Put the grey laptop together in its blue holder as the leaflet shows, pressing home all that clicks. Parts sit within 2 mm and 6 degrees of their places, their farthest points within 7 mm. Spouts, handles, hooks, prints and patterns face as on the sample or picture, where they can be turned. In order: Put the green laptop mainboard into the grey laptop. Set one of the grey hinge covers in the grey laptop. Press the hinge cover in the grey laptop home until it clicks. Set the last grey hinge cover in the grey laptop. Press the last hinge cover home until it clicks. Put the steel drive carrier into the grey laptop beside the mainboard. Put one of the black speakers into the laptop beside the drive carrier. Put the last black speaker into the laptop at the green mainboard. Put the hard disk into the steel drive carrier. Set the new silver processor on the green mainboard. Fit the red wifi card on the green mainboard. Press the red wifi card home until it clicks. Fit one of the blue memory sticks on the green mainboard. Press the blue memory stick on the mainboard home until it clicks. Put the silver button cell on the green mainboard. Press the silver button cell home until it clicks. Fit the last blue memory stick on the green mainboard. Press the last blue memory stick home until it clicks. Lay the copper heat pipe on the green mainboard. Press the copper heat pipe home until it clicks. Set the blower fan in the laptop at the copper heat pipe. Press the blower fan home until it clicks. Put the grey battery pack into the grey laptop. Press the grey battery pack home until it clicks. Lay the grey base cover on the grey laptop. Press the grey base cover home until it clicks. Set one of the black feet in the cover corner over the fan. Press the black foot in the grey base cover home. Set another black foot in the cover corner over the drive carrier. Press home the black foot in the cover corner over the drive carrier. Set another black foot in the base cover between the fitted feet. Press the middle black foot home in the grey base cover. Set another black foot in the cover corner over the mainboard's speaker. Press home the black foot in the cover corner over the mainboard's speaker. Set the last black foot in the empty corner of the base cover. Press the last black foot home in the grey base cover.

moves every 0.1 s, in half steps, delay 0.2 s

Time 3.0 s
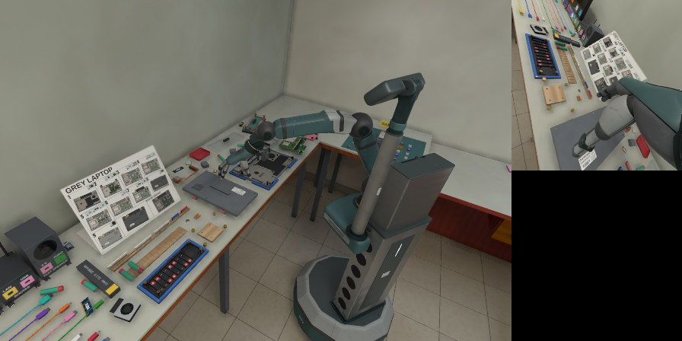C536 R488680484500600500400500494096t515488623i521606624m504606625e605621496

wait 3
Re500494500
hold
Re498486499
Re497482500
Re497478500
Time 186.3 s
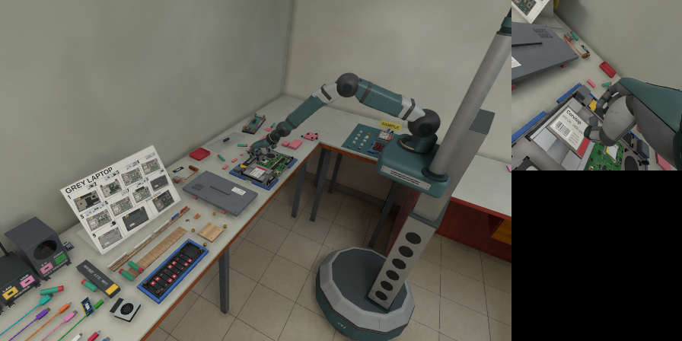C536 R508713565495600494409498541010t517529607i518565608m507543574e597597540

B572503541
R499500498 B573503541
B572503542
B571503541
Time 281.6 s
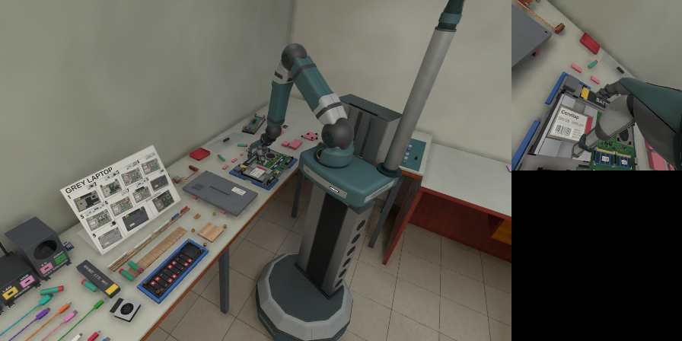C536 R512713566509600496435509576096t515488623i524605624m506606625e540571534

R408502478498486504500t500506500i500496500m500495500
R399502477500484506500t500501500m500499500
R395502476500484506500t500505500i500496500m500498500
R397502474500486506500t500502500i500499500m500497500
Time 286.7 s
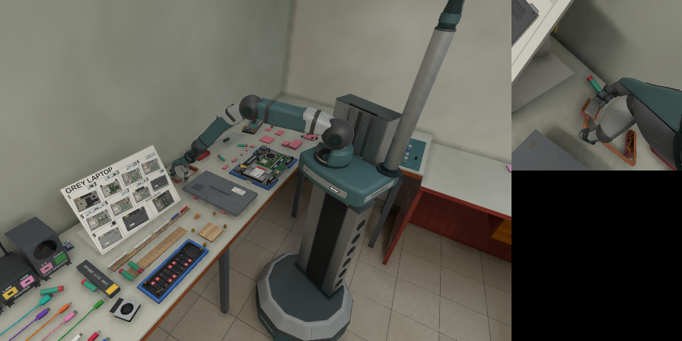C536 R414728542496600492412500548057t515510624i524583625m506582625e502615511

R500434500
R500418500
R500428500
R500448500
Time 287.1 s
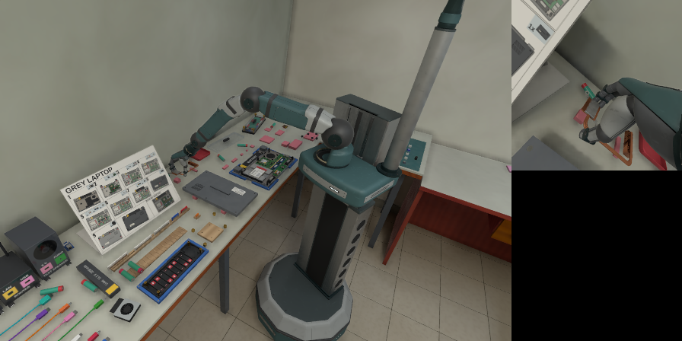C536 R414717542496600492412500548057t515510624i524583625m506582625e503607511

R500474500
R500490500
hold
hold
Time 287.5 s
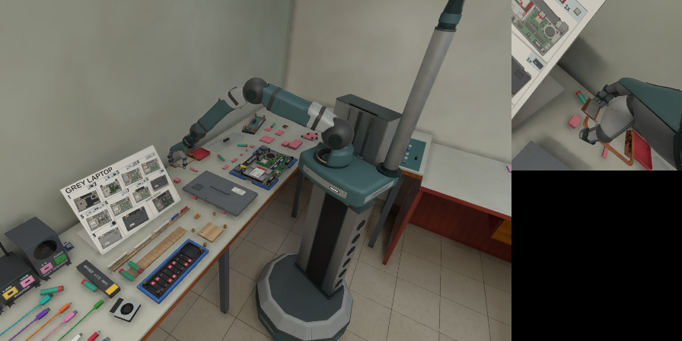C536 R414708542496600492412500548057t515510624i524583625m506582625e505598510

hold
B494500499
B485500498
B473500496
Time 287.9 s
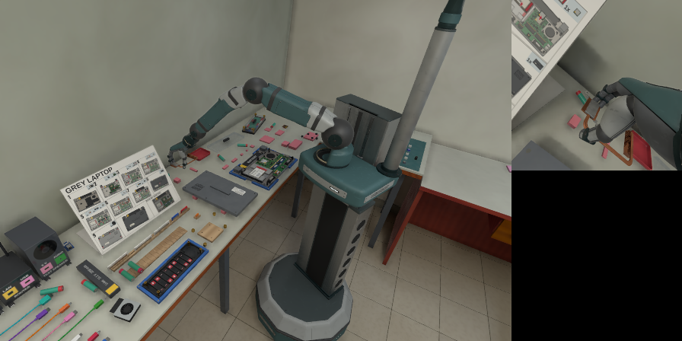C536 R414708542496600492412500548057t515510624i524583625m506582625e505598510

B462500494
B453500493
B446500492
B439500490
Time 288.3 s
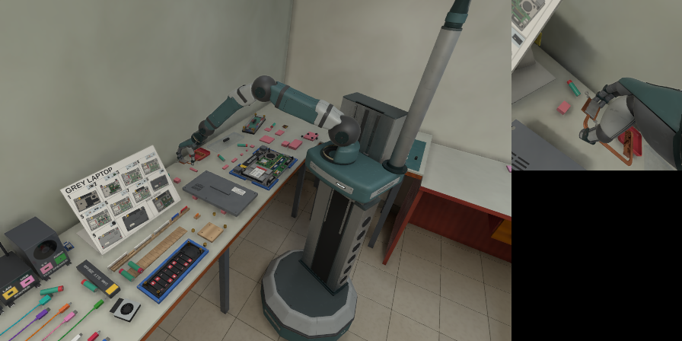C536 R425708552496600492413500549057t515510624i524583625m506582625e513598517

B434501488
B432501487
Rt502523497 B432501489
B433500490
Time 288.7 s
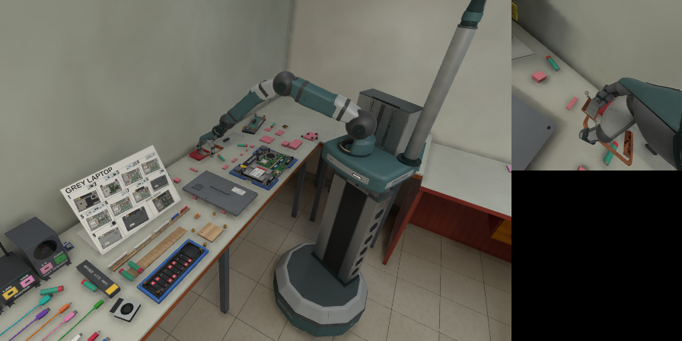C536 R448708573496600493415500552057t515510624i524583625m506582625e534598535

B437501490
B442501489
B449500491
B457500494
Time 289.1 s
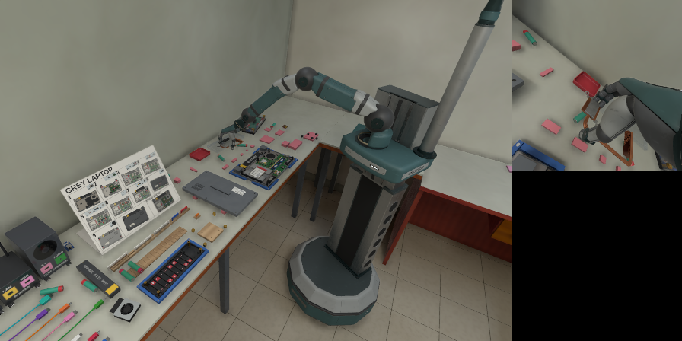C536 R473708595495600493416500555057t516510624i524583625m506582625e559598553

B468500494
B478500495
R499502499 B489500498
hold
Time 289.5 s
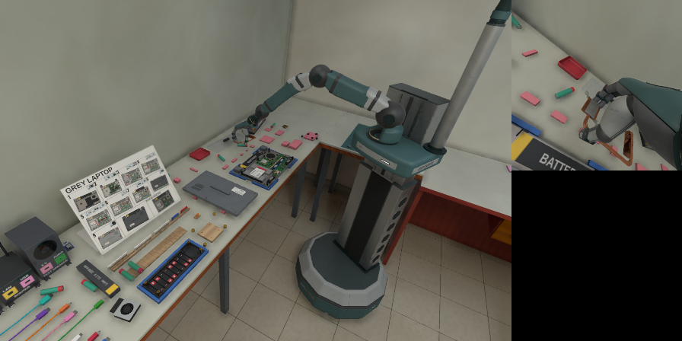C536 R489708607495600493417500556057t516510624i524583625m506582625e575598565

hold
hold
hold
hold
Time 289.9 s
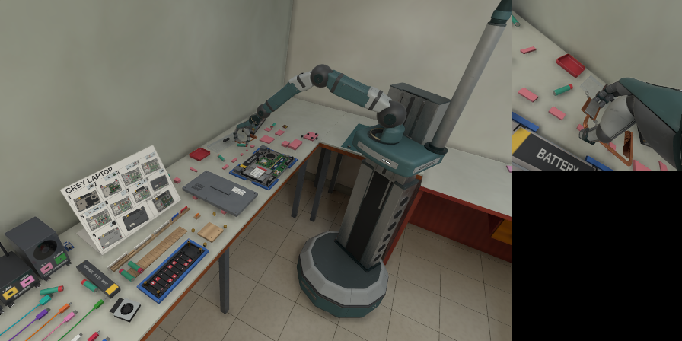C536 R490708607495600493418500557057t516510624i524583625m506582625e578598567

hold
R519500491501498499500
R544500481
R567498471504496498500
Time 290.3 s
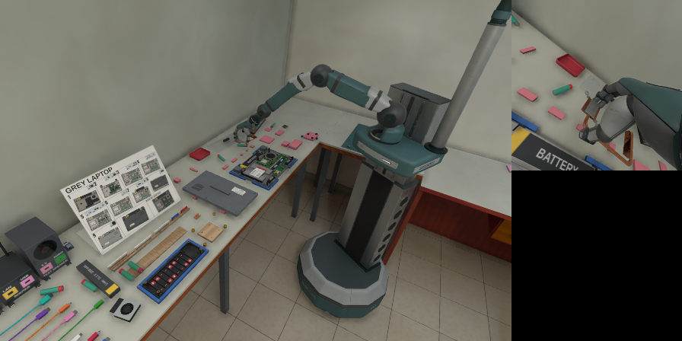C536 R491708607495600493418500557057t516510624i524583625m506582625e578598567

R581498465506494497500
R587500461506494497500
R589504459504494496500
R589512459504494496500
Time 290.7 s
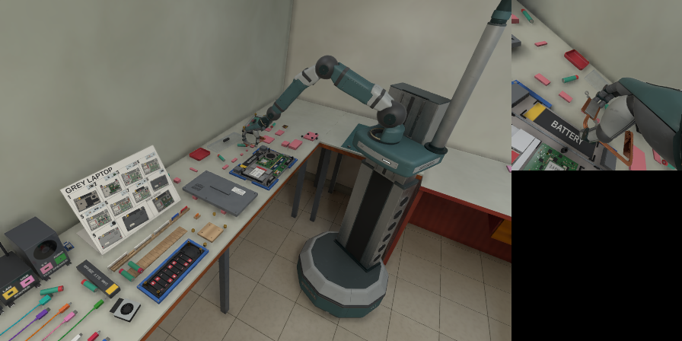C536 R505708601497600496416499554057t516510624i524583625m506582625e581588566

R583524462504494496500
R564546472503496497500
R544562481503496497500
R522558490
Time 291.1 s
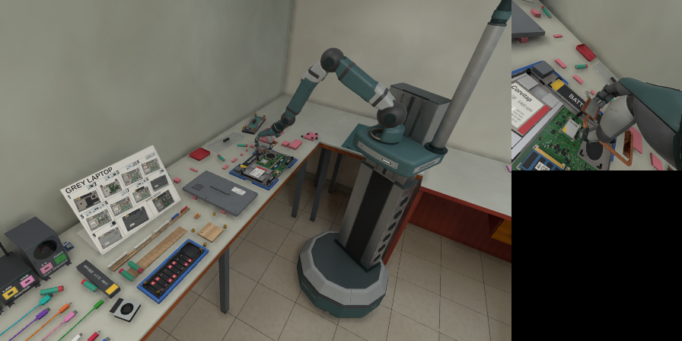C536 R523711593498600499413499550057t516510624i524583625m506582625e585580564

R508544497
R503522500
hold
hold
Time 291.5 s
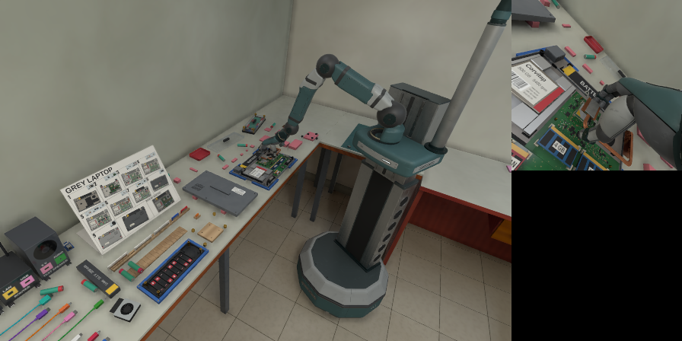C536 R528722591500600500413500549057t516510624i524583625m506582625e582586566

R500500500
hold
R499506501
R499516501
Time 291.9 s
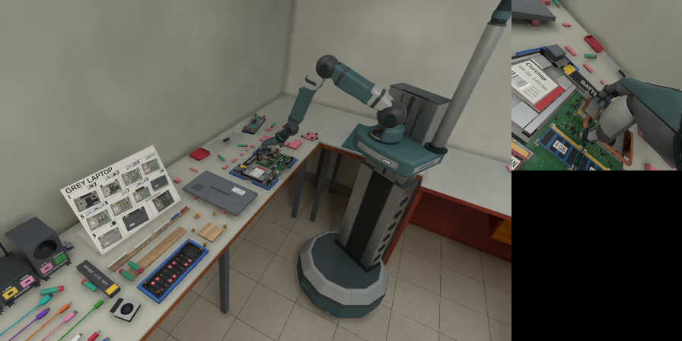C536 R528723591500600500413500549057t516510624i524583625m506582625e582587566

R499520501
R499516501500502500500
R501512501
R501512501
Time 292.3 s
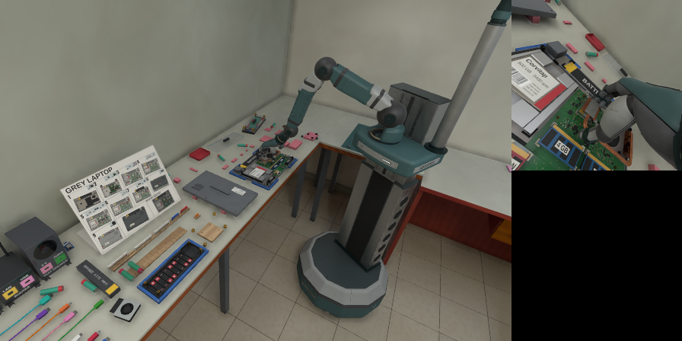C536 R527726591500600499413500549057t516510624i524583625m506582625e581590567

R500510500
hold
R500500500500500500500
hold
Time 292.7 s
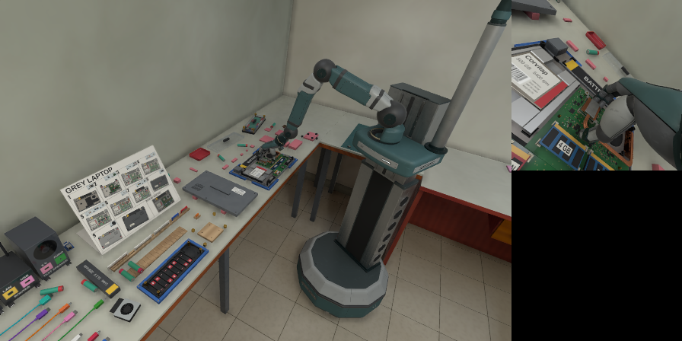C536 R527728591499600499413500549057t516510624i524583625m506582625e580592567

hold
Rt501512499i500494500m500494499
Rt500501500i500500501m500499500
Rt500498500i500502500m500502500
Rt500496500i500504500m500504500
Rt500496500i500504500m500504500
Ri500503500
hold
Rm500501500
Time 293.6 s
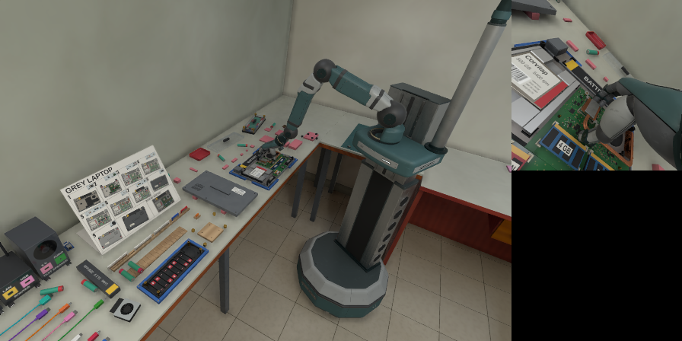C536 R527728591499600499413500549065t516507624i524587625m506586625e580592567

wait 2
R500486500
R500474500t500507500i500494500m500494500
R501472499t500513500i500488500m500488500
R499478499i500488500m500488500
R497486500t500511500i500488500m500488500
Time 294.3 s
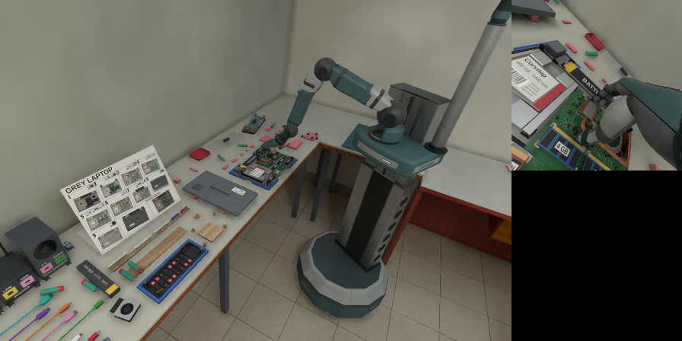C536 R527725591499600499413500549066t516506624i524587625m506587625e581590567

R497488500t500510500i500488500m500488500
R496490499t499509500i500488500m500488500
R496490499t499509500i500488500m500488500
R496490499t500510500i500494500m500494500
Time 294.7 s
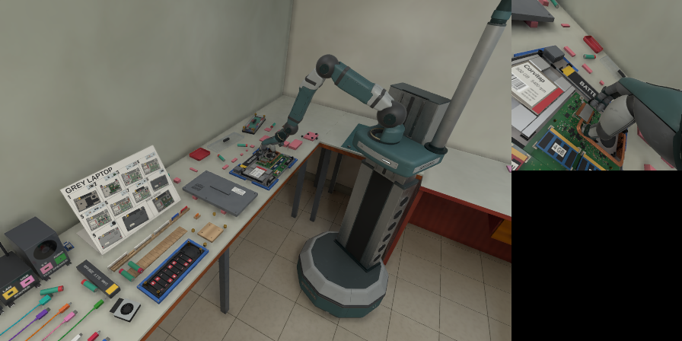C536 R527722591499600499413500549035t516521624i524571626m506571626e582587566

R496490499t500501500i500498500m500499500
R496492499500498500500t501505499i499496499m500496499
R494494500t500501500i500498500m500498500
R494500500t500505499i500497499m500497499
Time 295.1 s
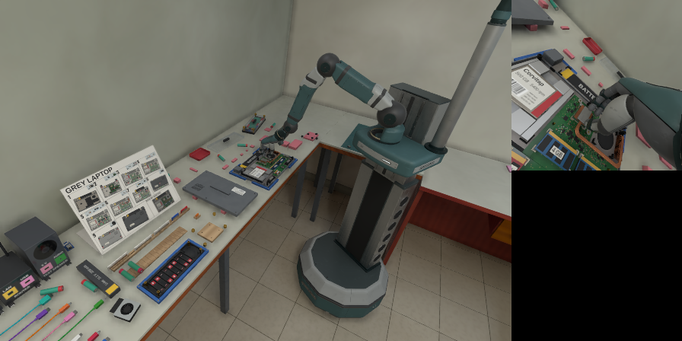C536 R526720591499600499413500549016t515530625i524561626m506561626e582585565

R496506499t500503500i500501500m500501500
R496510499i500499499m500499499
R496510499i500501500m500501500
R496510499t500502500i500499500m500499500
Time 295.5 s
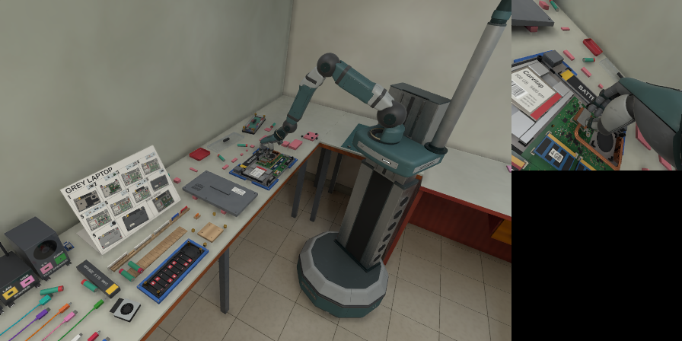C536 R525720591500600499413500548010t515533624i524558625m506559625e582585565

R496510499t500500501i500501501m500501501
R497510500t500499500
R497510500
R497514500500498500500
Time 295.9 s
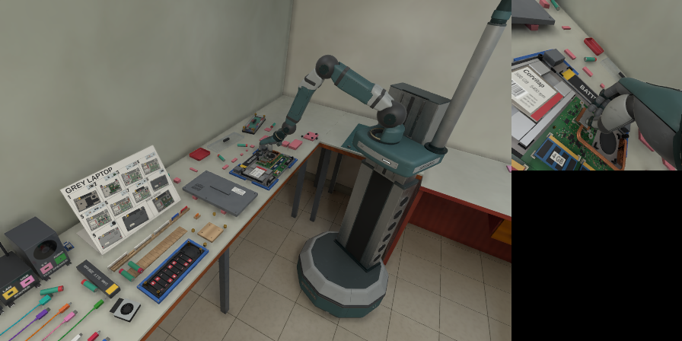C536 R524722591499600499412500548009t515535624i524558625m506559625e581588565

R499518499
R500522500
R500522500500500500500
R501530499t500501500m500501500
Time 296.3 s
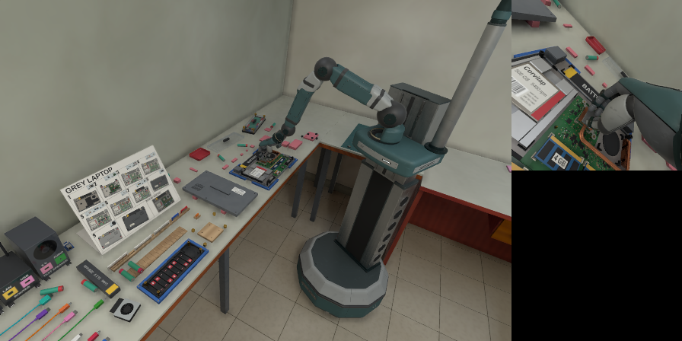C536 R524725591500600499412500548011t515534624i524559626m506559626e580590566

R501536499i500502500
R501538499i501502500
Rt500500501i501501500
Rt501504500i500499500m500498500
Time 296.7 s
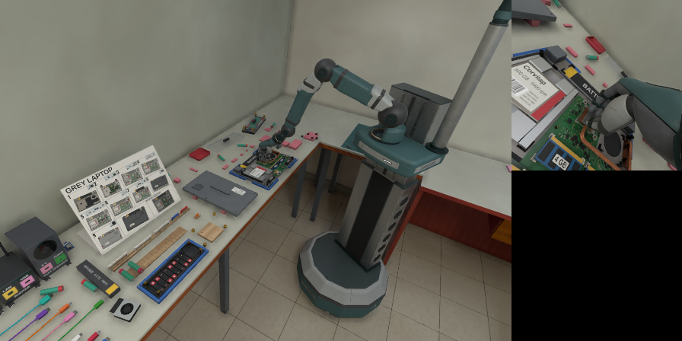C536 R523725591499600499412499548010t515533624i523558625m506559625e579591566

Rt501508498i499497499m500497499
R503536500t502509498i499496499m500496499
R501518501t502507498i500498499m500499499
R500496503t501502500i500501500m500503501
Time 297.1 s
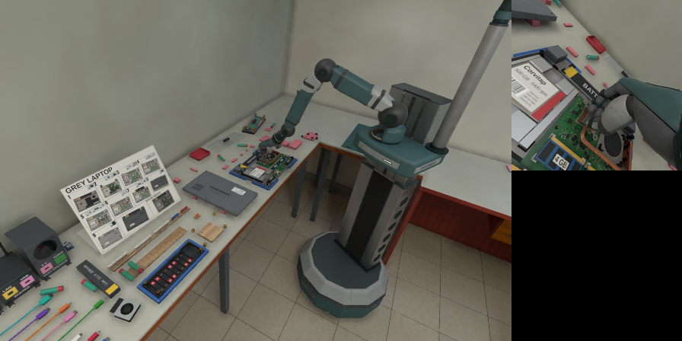C536 R523725591500600499412500548010t514533624i523558625m506558625e579591566

R501464501t500496501i501504501m500506501
R503434500
R506436500t500496501m500503501
R503458500i500501500
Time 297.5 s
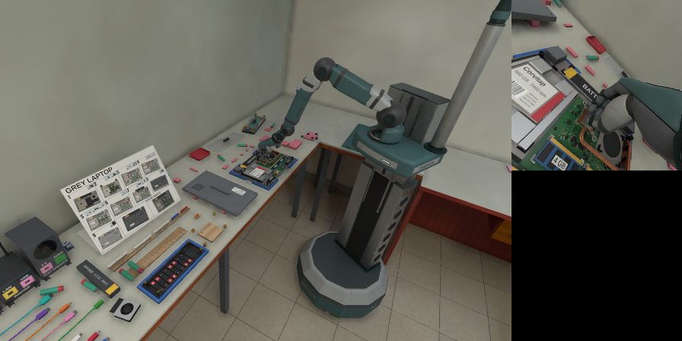C536 R523723591500600499412501548008t515536623i523559625m506559625e581588565

R499480501
hold
hold
hold
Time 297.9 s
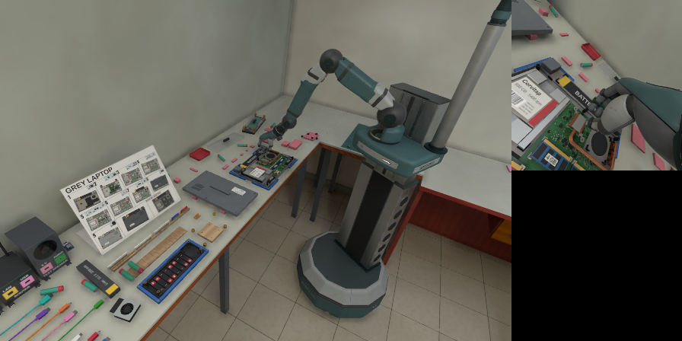C536 R523713591500600499412500548015t515532624i524562625m506562626e584580563

hold
Rt500495501i500506502m500497497
Rt500482503i498521503m499486485
Rt500467501i496532501m499482468
Rt500463498i492535497m499488459
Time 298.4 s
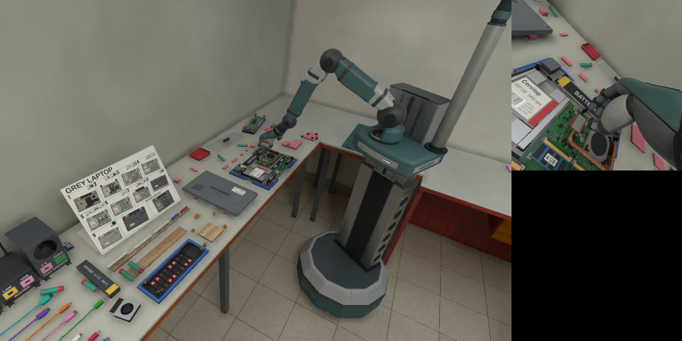C536 R523713591500600499412500548018t515530625i524565627m506560624e584580563

Rt500472496i493525495m501494468
Rm501499484
Rm501499494
Rm500501496
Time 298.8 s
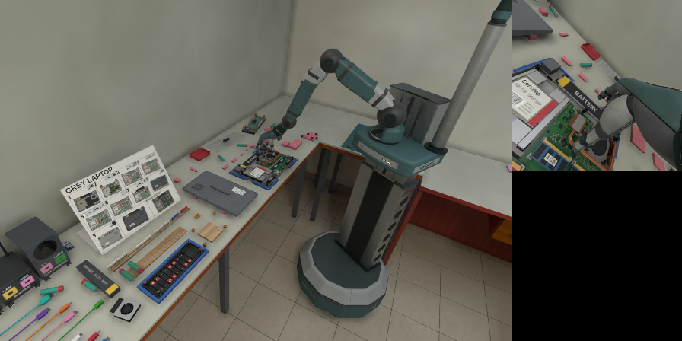C536 R523713591500600499412500548067t515491624i516603625m506543580e584580563

Ri500503499
Rm500501498 B503500502
B509500506
B517500512
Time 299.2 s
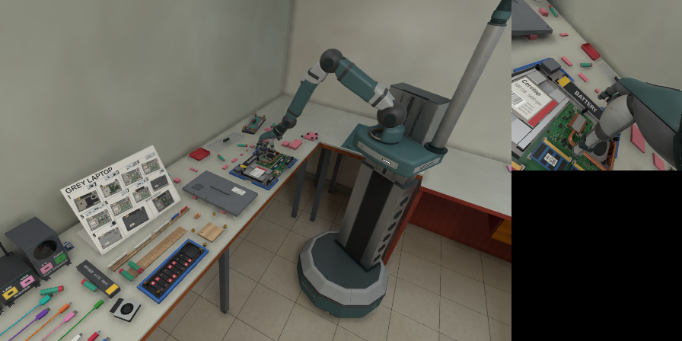C536 R523713591500600499412500548071t515488623i516604624m506544575e584580563

B525500518
B533501524
R500500497 B540501530
B547502534
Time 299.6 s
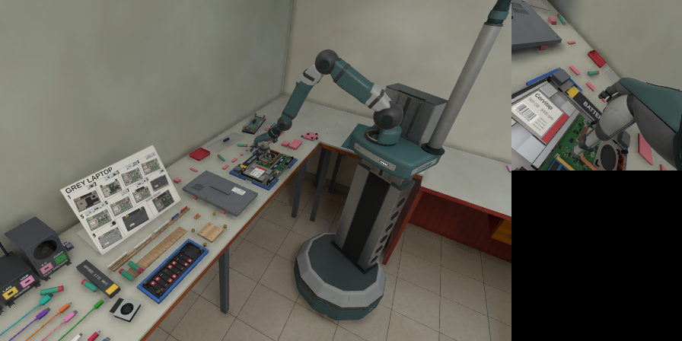C536 R515713581500600499410500544071t515488623i516605624m506544575e578580558

B553502537
B558502540
B563502543
R499500498 B567503547
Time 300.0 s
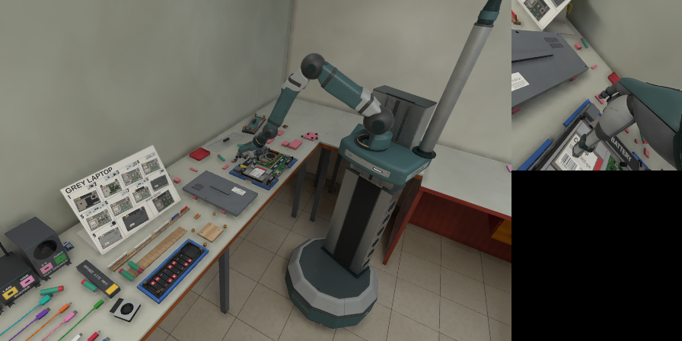C536 R494713553500600499406500535071t515488623i516605624m506544575e560580538

B570503550
B571504550
B572504551
B573504550
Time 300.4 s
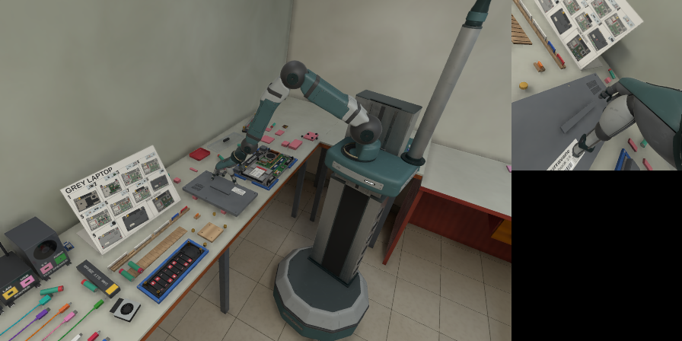C536 R469713513500600499402500521071t515488623i516605624m506544575e538580508

B572503549
B571503549
B568503548
B564503545
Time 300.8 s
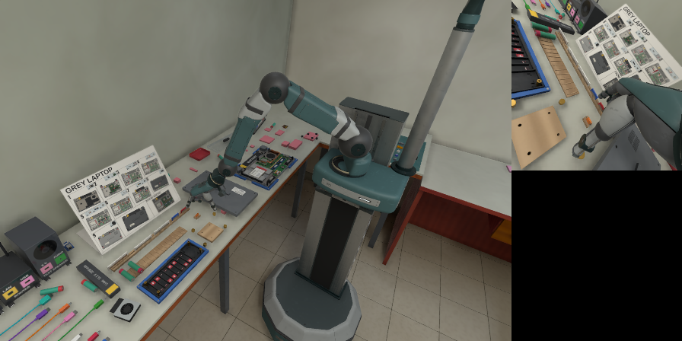C536 R450713466500600499400500506071t515488623i516605624m506544575e519580471

B560503542
B555503538
B549502533
B542502528
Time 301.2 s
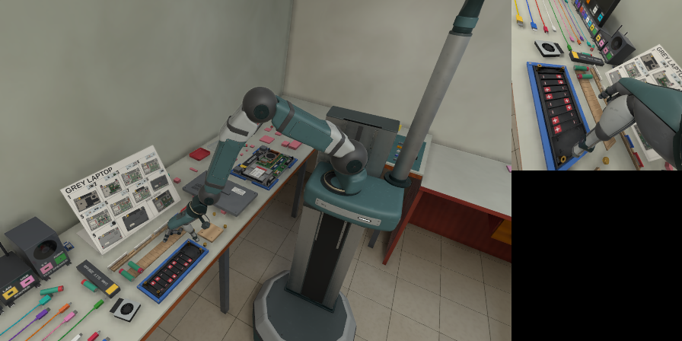C536 R440713422500600499400500492071t515488623i516605624m506544575e507580436

B535501524
R500498502 B528501519
R501498504 B520501513
R500500502 B512501508
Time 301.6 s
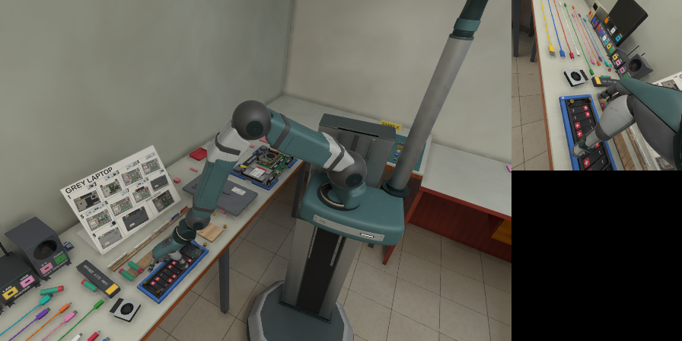C536 R436713394500600499401500484071t515488623i516605624m506544575e501580412

hold
hold
hold
hold
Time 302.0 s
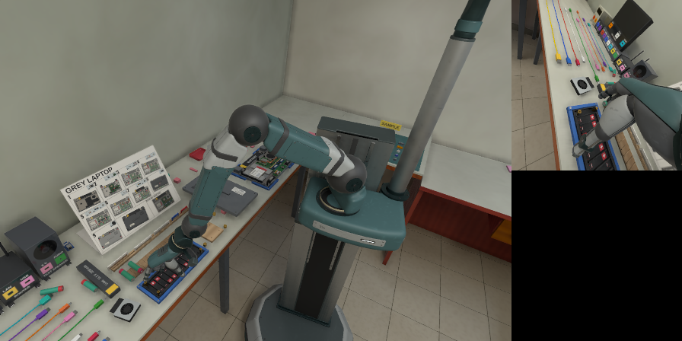C536 R435713388500600499402500483071t515488623i516605624m506544575e500580404

hold
hold
hold
R488500498494506501500t501502501i500498501 B500500500
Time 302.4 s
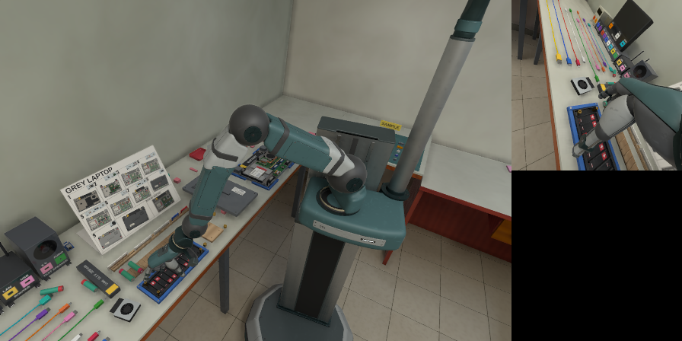C536 R435713388500600499402500482071t515488623i516605624m506544575e500580404

R475500494488514502500t500504501i499495501
R463500494484522502500
R454500493480526501500t500505501i500496501
R450500490476528502500t500504501i500495501m500500499
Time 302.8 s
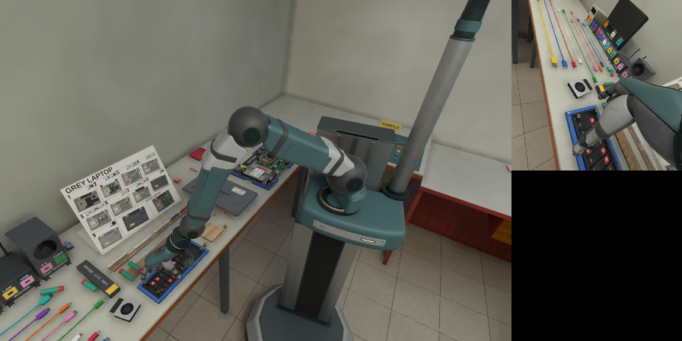C536 R432713387499600494401499489067t515490624i515601625m506544575e499581404

R450500490476530504500i500499500
R450500492476528504500t500502501i500496501
R450502492476528504500t500506501i500493501m500500497
R450506492476526502500t500509502i500489502
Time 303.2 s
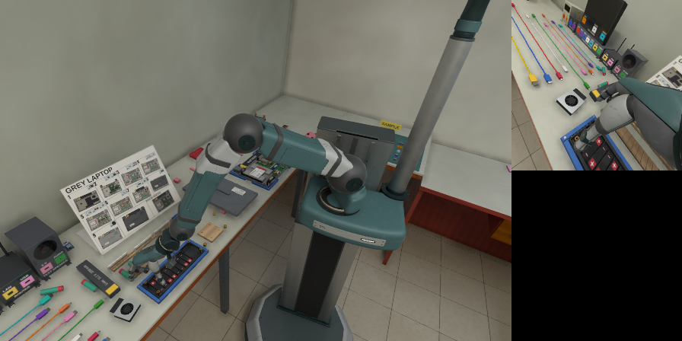C536 R421713384495597478401497511061t515495625i515597626m506544574e497586404

R454510491478524501500m500500497
R465514493482518503500t500495498i500508498m500500503
R479518497488512502500i500511498
R490514500494506501500t500493498
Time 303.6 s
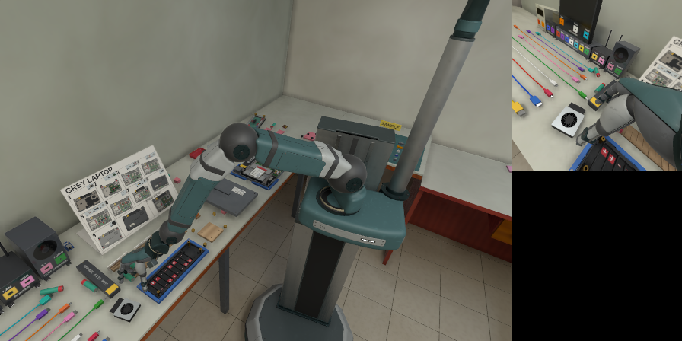C536 R411714382489592463404500529048t515503627i515588627m506544571e494593404

Rm500500501
hold
hold
hold
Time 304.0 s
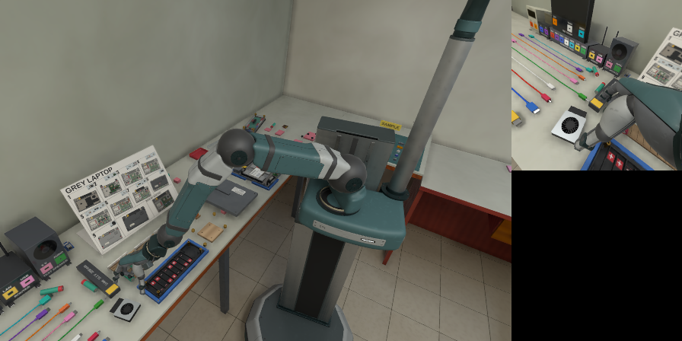C536 R409716381486591460406500533061t515495624i515599625m506544575e493597404

R495518483500498500500
R490536465500494500500
R487546457500492500500
R490542461500494502500
R494536475
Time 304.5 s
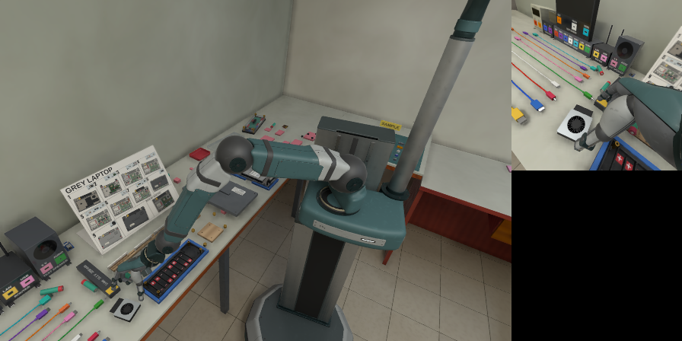C536 R407721376488591460405500530061t515495624i515599625m506544575e492601402

R496528486500498500500
R499526494
R500524498
R500516500
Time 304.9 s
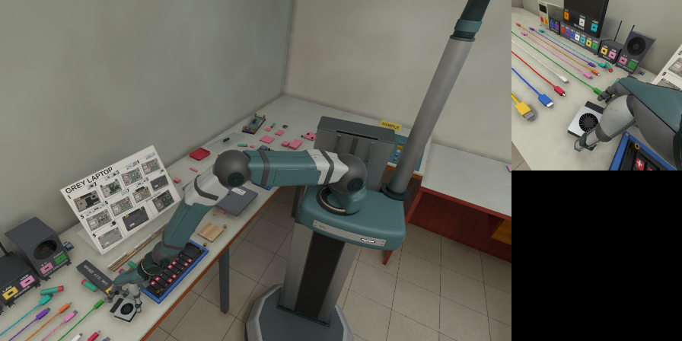C536 R406728372489591460404500528061t515495624i515599625m506544575e490610400

hold
hold
hold
hold
Rt500505500i500495500
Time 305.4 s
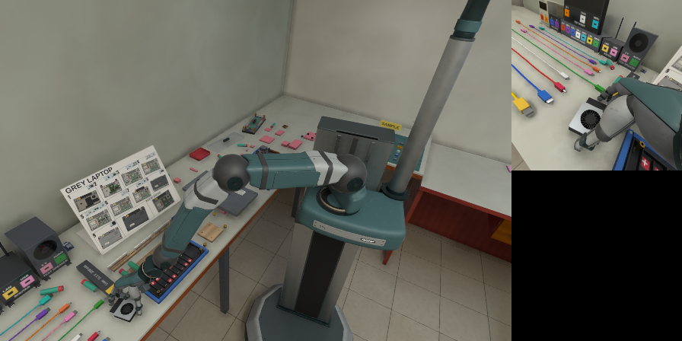C536 R406731372488591460404500528057t515497625i515596626m506544575e490613399

hold
Ri500496500
Rt500504500i500496500
Rt500504500i500496500
Rt500504500i500496500
Rt500501500i500499500
Rt500506501i500494501m500500498
Rt501511501i501488501m500500497
Rt501513500i501487500m500500497
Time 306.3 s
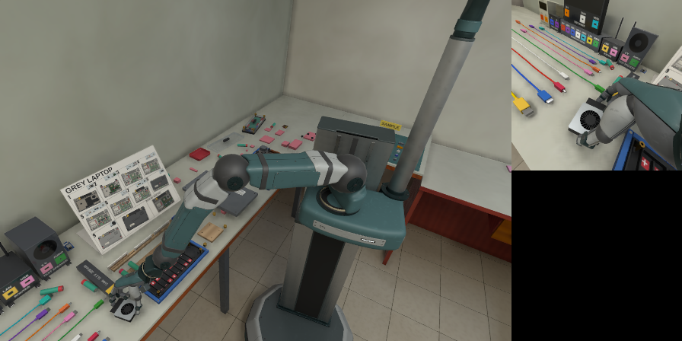C536 R406731372488591460404500528051t515502624i515592625m506544575e490613399

Rt500513500m500500497
Rm500500497
Rt500513500m500500497
Rm500500497
